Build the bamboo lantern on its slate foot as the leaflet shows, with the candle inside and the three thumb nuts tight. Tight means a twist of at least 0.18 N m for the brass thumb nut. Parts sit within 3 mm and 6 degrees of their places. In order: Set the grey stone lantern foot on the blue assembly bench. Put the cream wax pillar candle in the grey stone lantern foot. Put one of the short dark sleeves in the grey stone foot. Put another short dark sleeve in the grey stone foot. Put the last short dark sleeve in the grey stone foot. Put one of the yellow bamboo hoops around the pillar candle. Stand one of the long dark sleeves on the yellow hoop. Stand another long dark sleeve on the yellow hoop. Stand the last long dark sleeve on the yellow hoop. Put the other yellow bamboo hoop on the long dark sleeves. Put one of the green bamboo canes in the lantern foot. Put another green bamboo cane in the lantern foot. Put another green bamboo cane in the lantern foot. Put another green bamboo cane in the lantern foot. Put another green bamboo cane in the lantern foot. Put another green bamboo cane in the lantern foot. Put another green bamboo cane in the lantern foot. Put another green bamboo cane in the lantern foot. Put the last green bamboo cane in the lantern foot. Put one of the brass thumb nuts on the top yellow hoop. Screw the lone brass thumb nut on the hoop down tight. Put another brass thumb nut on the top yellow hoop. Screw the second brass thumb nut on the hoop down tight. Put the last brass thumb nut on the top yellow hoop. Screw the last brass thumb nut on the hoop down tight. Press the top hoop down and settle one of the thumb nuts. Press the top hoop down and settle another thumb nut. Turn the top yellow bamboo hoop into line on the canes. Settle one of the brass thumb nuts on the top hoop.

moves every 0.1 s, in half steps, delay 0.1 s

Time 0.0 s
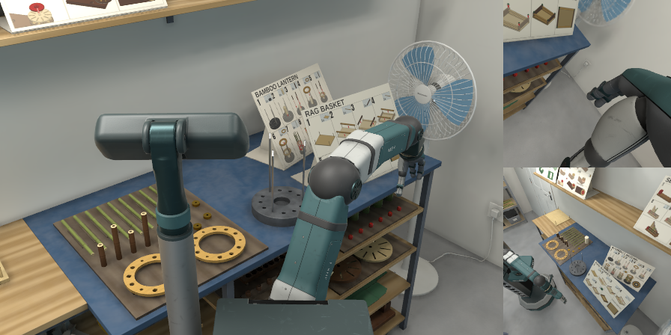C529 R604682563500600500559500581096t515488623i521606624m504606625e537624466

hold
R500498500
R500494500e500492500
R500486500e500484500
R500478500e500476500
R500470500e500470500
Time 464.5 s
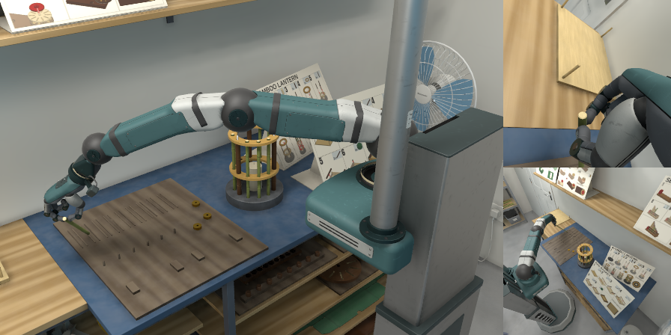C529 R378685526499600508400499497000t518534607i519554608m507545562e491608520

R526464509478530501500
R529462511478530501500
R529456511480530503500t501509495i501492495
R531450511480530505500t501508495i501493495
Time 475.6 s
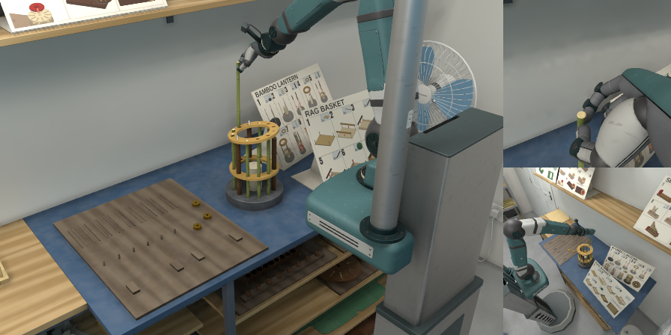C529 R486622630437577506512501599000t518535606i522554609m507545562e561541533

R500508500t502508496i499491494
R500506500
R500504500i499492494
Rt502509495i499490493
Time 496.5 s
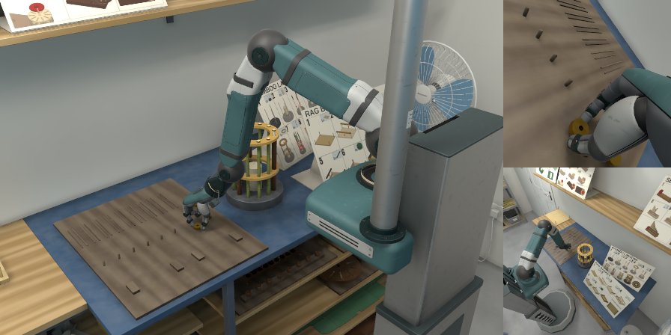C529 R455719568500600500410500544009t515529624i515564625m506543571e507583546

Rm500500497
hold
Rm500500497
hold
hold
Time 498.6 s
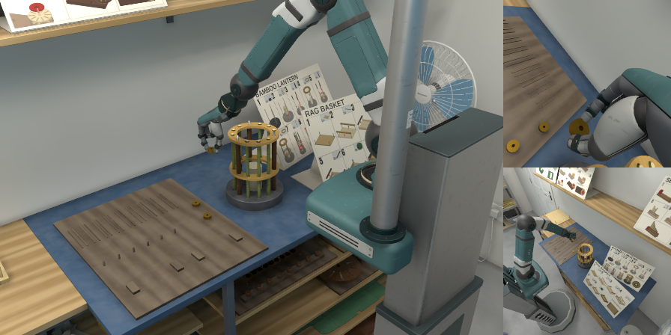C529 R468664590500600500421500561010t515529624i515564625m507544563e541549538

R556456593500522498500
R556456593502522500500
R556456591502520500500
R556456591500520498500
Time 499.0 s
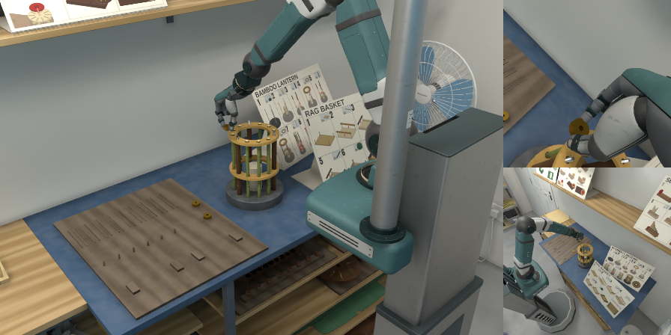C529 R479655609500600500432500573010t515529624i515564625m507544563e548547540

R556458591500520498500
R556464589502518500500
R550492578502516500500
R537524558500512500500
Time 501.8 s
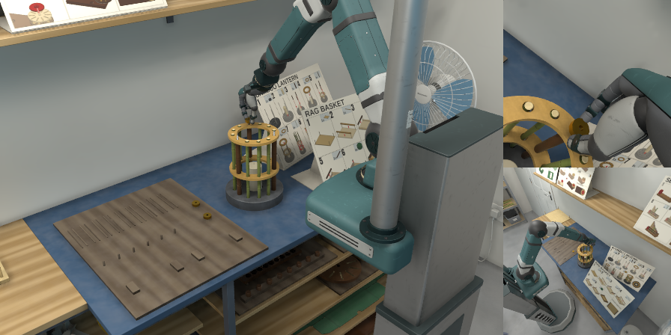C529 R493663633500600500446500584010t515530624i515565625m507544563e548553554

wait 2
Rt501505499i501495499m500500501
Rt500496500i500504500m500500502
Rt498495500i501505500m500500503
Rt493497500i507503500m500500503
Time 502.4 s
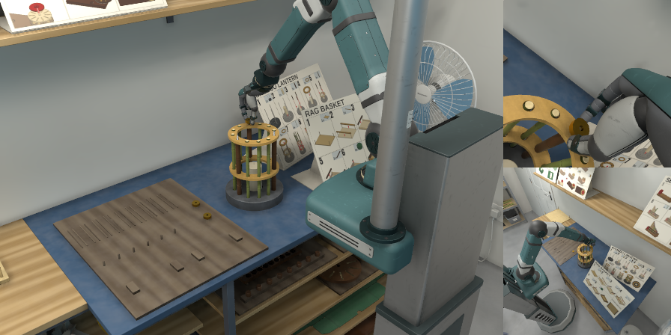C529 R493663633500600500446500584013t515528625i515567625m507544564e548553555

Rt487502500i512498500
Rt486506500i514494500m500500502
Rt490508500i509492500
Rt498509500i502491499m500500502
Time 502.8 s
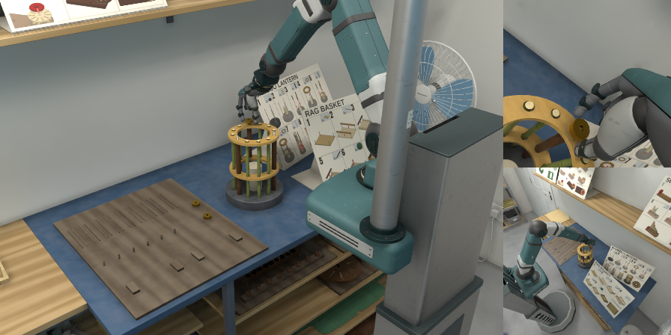C529 R493663633500600500446500584011t501529625i529565626m507544567e548553555

Rt506512499i496489498
Rt510512499i494488497
Rt511507500i495492498
Rt511506499i495492497
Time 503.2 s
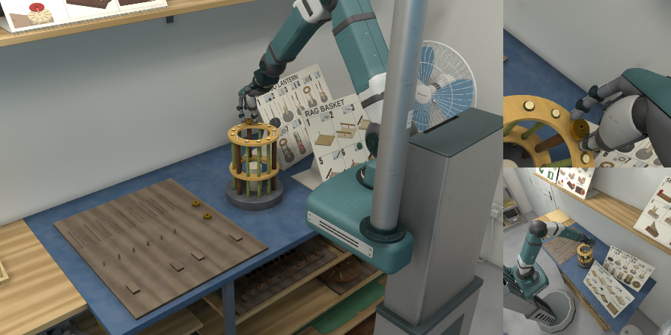C529 R493663633500600500446500584000t501536625i529559625m507544569e548553555

Ri494493497m500500501
Rt511508498
Rt511509497i494492496
Rt511510497i494491496
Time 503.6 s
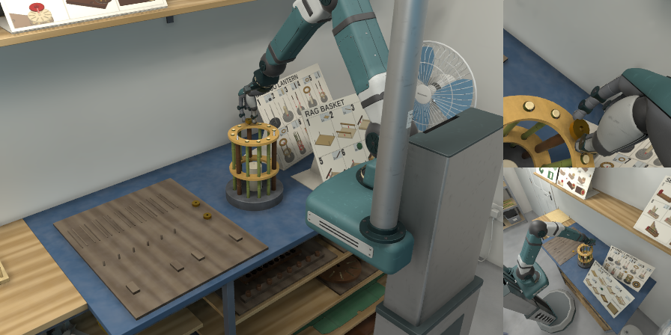C529 R493663633500600500446500584005t505532625i525561626m507544569e548553554

Rt511510496i494491496
Rt510511497i495490497
Ri497489497
Rt503499500i497501500
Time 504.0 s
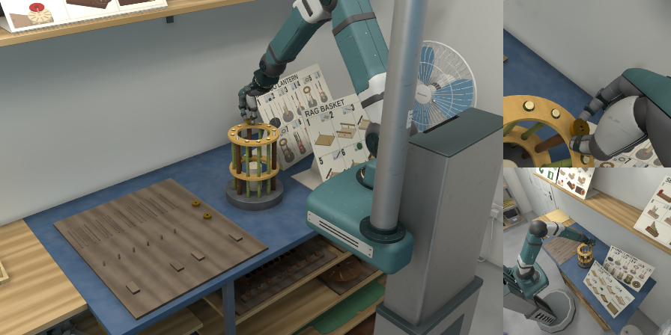C529 R493663633500600500446500584009t513530625i517564626m507544569e548553555

Rt501496500i499504500
Rt500496500i500504500
Rt496497500i504503500
Rt490501500i510499500
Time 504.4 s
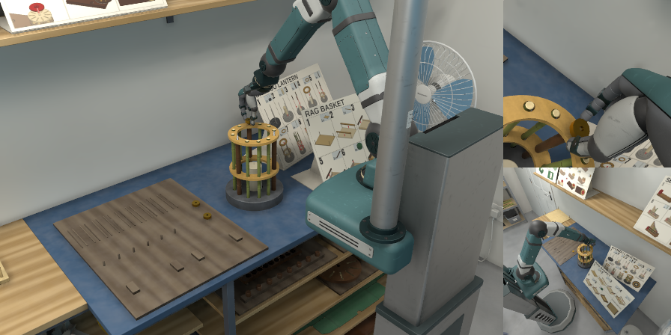C529 R493663633500600500446500584015t515526625i516568626m507544570e548553555

Rt486505500i514495500
Rt487508499i512493499
Rt494509499i505492499
Rt503510499i498490498
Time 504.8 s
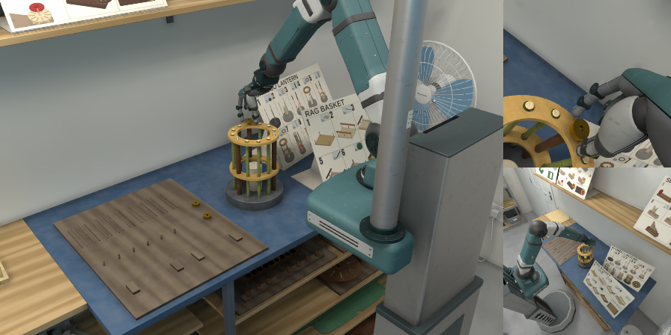C529 R493663633500600500446500584008t500531625i530563625m507544570e548553555

Rt509512499i494488497
Rt511508500i494491498
hold
Rt511507499i495493497
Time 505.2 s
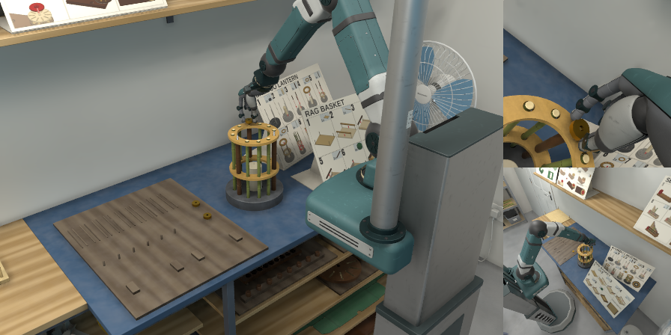C529 R493663633500600500446500584002t502535625i528559625m507544570e548553555

Rt510508498i494492497
Rt511508497i494492496
Rt512509497i494492496
Ri494491496
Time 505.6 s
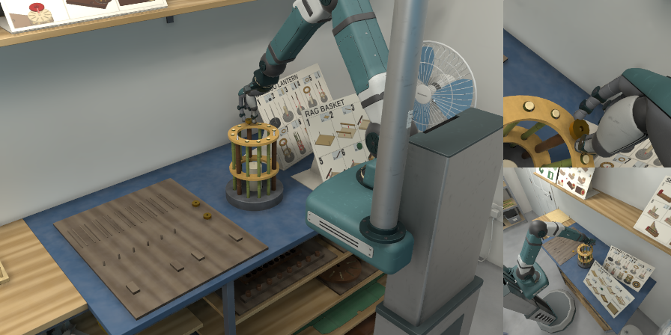C529 R493663633500600500446500584006t506532625i524562626m507544570e548553554

Rt511511497i495490497
Ri496489497
Rt504500500i497500500
Rt502497500i498503500
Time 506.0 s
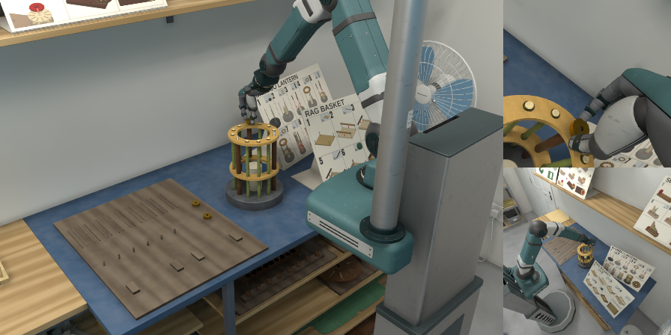C529 R493663633500600500446500584010t514530625i516565626m507544570e548553555

Rt501495500i500504500
Rt498497499i502503499
Rt492499500i508501500
Rt486504500i512497500
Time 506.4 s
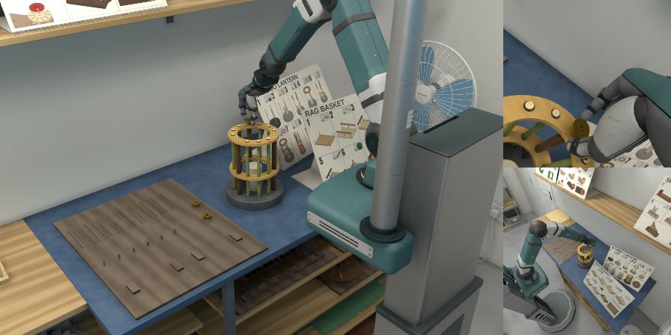C529 R493663633500600500446500584016t514526625i517568625m507544570e548553555

Rt486507500i513493500
Rt491508499i508492499
Rt500510499i501491499
Rt507512499i495489498
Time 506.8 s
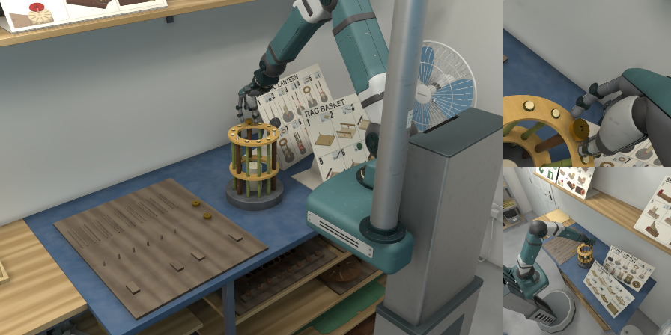C529 R493663633500600500446500584006t499532625i531562625m507544570e548553555

Rt510512499i494488497
Rt511507500i495492498
Ri495492497
Rt510507499i494493497
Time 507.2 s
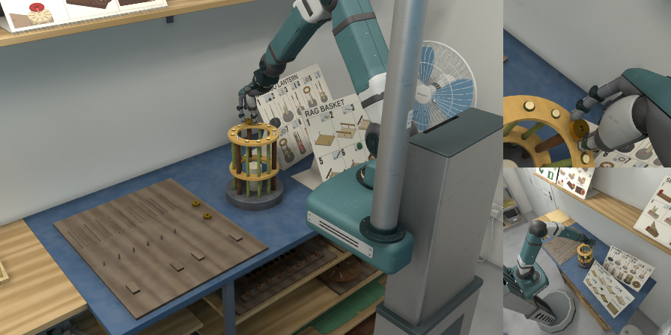C529 R493663633500600500446500584002t503535625i528559626m507544570e548553554

Rt511508498i494492497
Rt511508497i493492496
Rt512509496i493491496
Rt512510496i494490496
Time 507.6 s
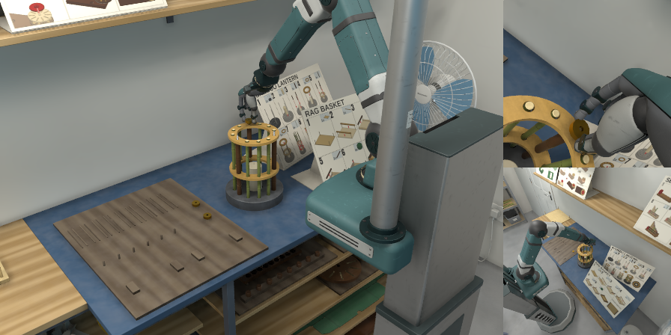C529 R493663633500600500446500584007t506531625i522563626m507544570e548553554

Rt511512497i496489497
R502500500
Rt502499500i498502500
Rt500496500i499504500
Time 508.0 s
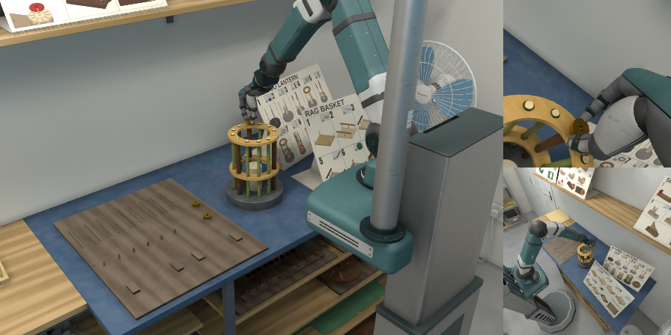C529 R493663633500600500446500584010t515530625i515565626m507544570e548553555

Rt499495499i501504499
Rt494498500i505502500
R500500500t488502500i511498500
Rt485506500i514494500
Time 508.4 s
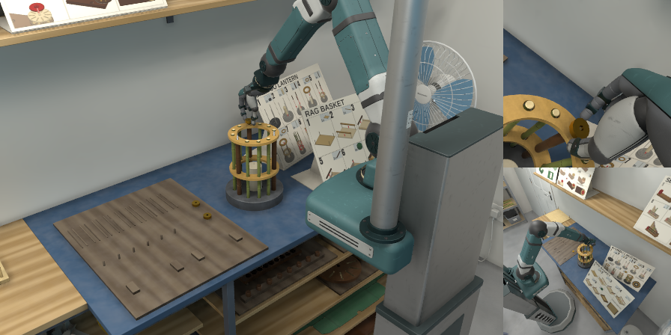C529 R493663633500600500446500584016t512526625i518569625m507544570e548553555

Rt489508500i511492500
Rt497509499i504492499
Rt505511499i497490498
Rt509512499i493488497
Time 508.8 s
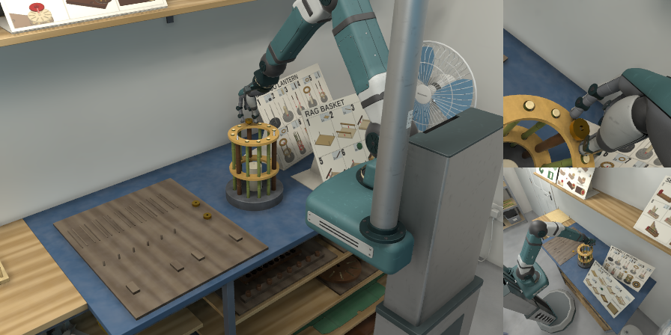C529 R493663633500600500446500584003t500534625i530560625m507544570e548553555

Rt510507500i494491498
Rt510507499i495492497
Rt510507499i495492497
Rt511507498i494492496
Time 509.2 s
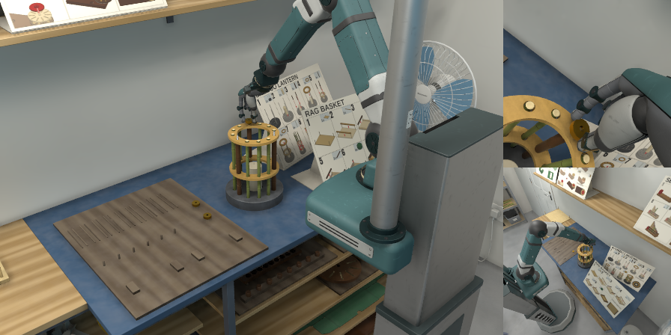C529 R493663633500600500446500584002t503534625i527560626m507544570e548553555

Rt512508498
Rt512509497i494491496
Rt512510497i494491497
Rt511511496i494490496
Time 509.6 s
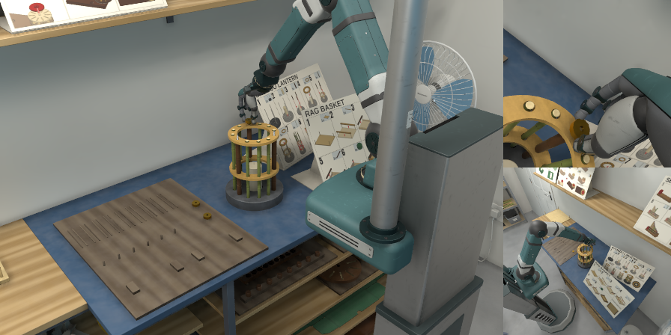C529 R493663633500600500446500584008t508531625i522563626m507544570e548553555

hold
Rt503500500i497500500
Rt501497500i499503500
Rt500496500i500504500
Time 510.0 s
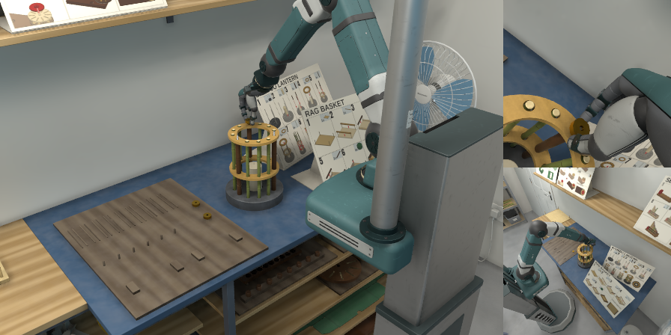C529 R493663633500600500446500584011t515529625i515566626m507544570e548553555

Rt497497500i503503500
Rt491500500i509500500
Rt486504500i513496500
Rt486507500i513493500
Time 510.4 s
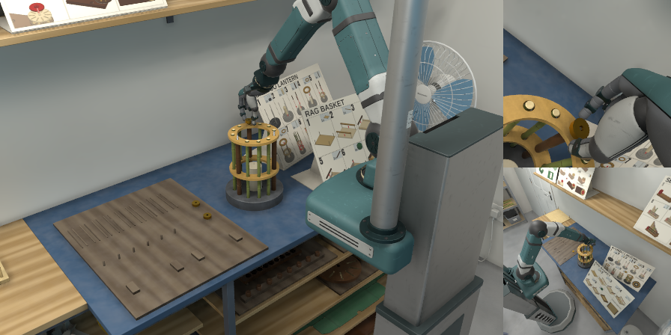C529 R493663633500600500446500584015t509526625i521568626m507544570e548553555

Rt493508499i507492499
Rt502510499i500491498
Rt508512499i494488497
Rt509511499i493489497
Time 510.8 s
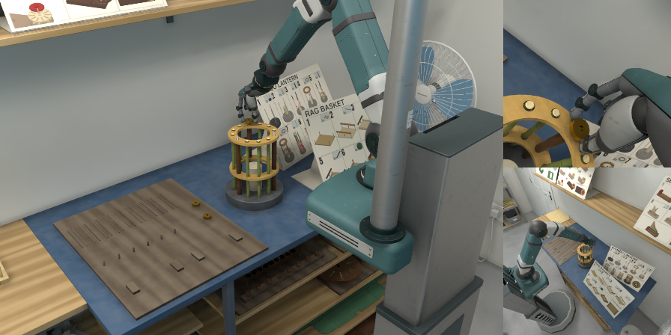C529 R493663633500600500446500584001t501535624i530559625m507544570e548553555

Rt510507500i495492498
Rt510507499i495492497
Rt511507498i495492497
Rt511507498i494492497
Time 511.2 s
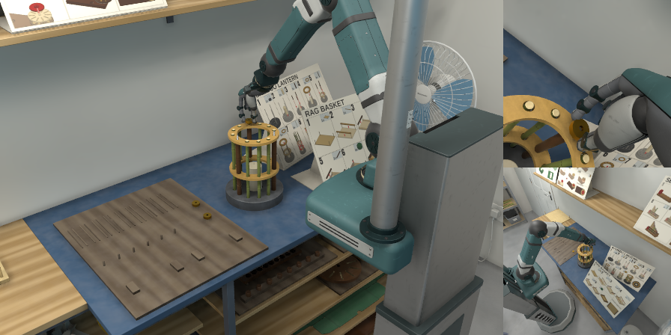C529 R493663633500600500446500584003t503534625i527560626m507544570e548553555

Rt512508497i494492496
Rt512509497i493491496
Rt512511497
Ri495489497
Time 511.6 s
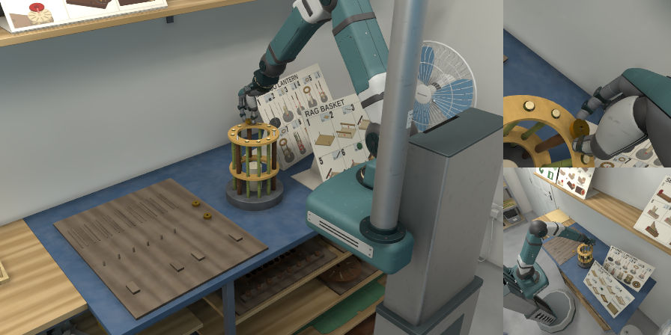C529 R493663633500600500446500584009t509530625i520564625m507544570e548553555

hold
Rt503498500i498502500
Rt501495499i500504499
Rt498496499i502504499
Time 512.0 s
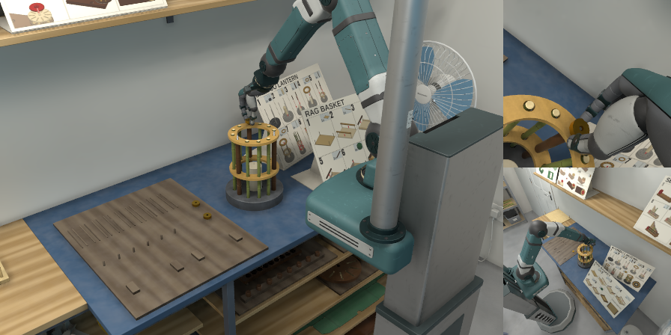C529 R493663633500600500446500584012t515528625i515566626m507544570e548553555

Rt493498500i507502500
Rt487503500i512498500
Rt485507500i513494500
Rt490508500i509492500
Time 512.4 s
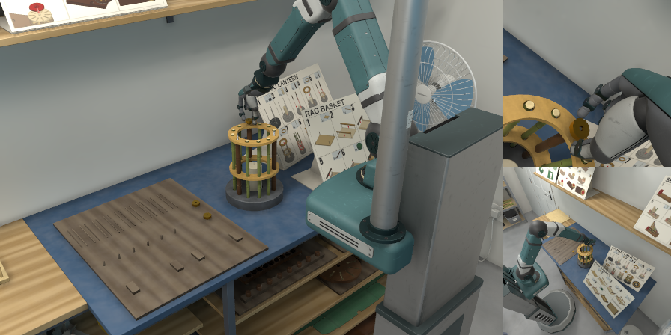C529 R493663633500600500446500584014t506527625i525568625m507544570e548553555

Rt498509500i502491500
Rt506511499i496489498
Rt510512499i494488497
Rt510507499i494491497
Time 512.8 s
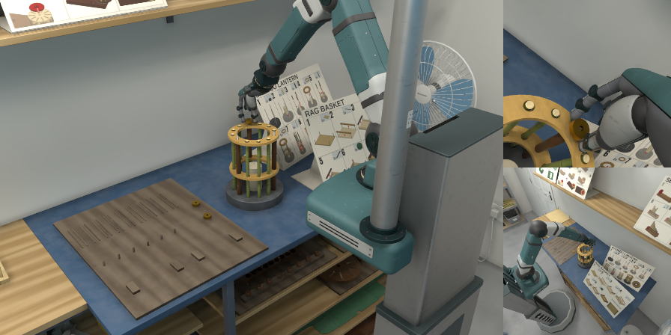C529 R493663633500600500446500584001t501536625i529559625m507544570e548553555

Rt510506499i495492497
Rt510507499i495492497
Rt511507498i495492496
Rt512508497i494492496
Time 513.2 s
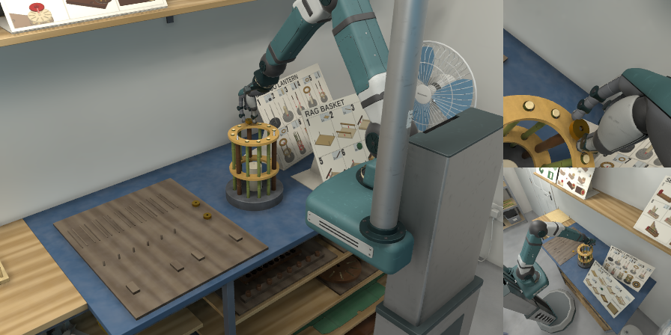C529 R493663633500600500446500584004t504534625i526560626m507544570e548553555

Rt512509497i493491496
Rt512510497i494491497
Ri495490497
Rt509512497i497489497
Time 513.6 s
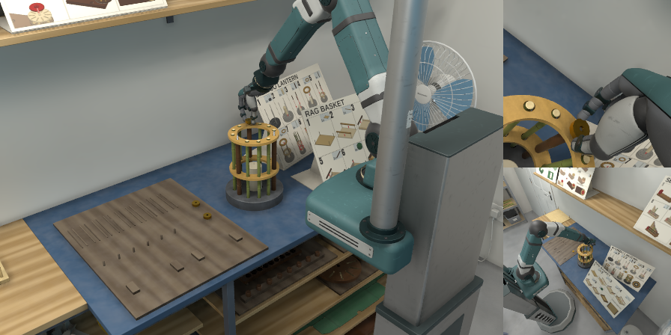C529 R493663633500600500446500584009t511530625i519564626m507544570e548553555

Rt503499500i497501500
Rt502496500i499504500
Rt500496499
Rt496498499i504502499
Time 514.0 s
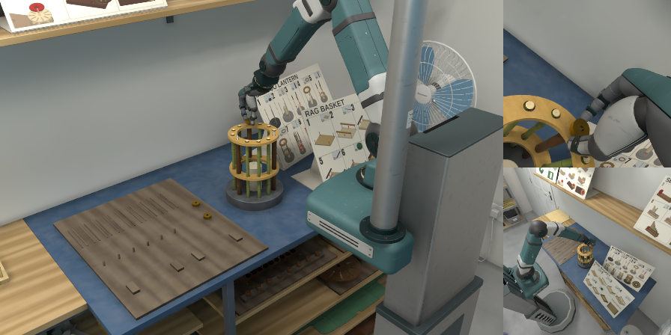C529 R493663633500600500446500584014t515527625i515567626m507544570e548553555

Rt490501500i510499500
Rt485505500i513495500
Rt487507500i512493500
Rt494509499i505492499
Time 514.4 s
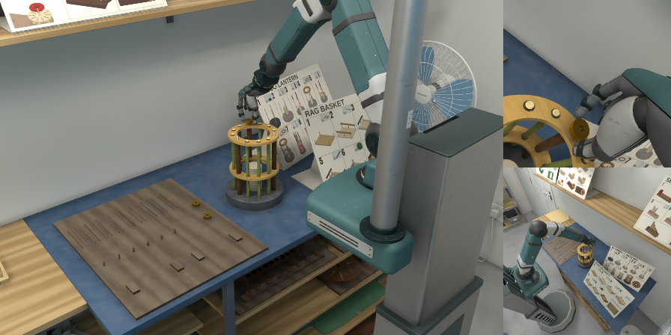C529 R493663633500600500446500584012t503528625i527566626m507544570e548553555

Rt503511499i498490498
Rt509512499i494488497
Rt511507500
Ri495492498
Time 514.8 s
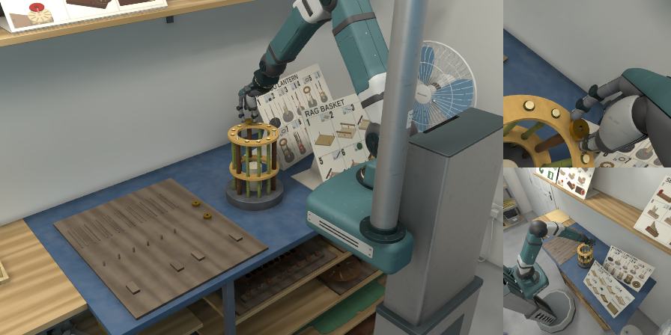C529 R493663633500600500446500584001t501536624i529559625m507544570e548553555

Rt510506499i495493497
Rt510507499i494492497
Rt511507498i494492497
Rt512508497i494492496
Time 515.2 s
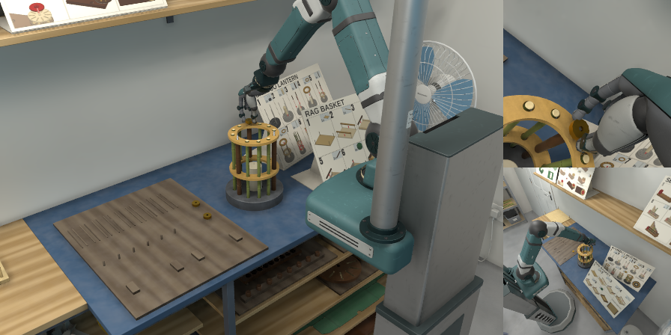C529 R493663633500600500446500584004t504533625i525561626m507544570e548553555

Rt512509497i494491496
Rt511511496i494490496
Rt510512497
Rt504500500i496501500
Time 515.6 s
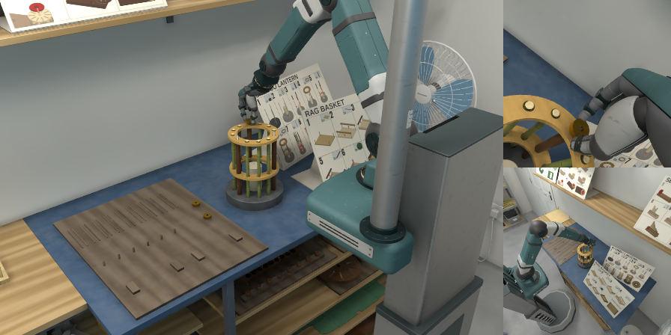C529 R493663633500600500446500584009t512530625i517564625m507544570e548553555

Rt503497500i499503500
Rt501496500i499504500
Rt498497500i502503500
Rt492499500i508501500
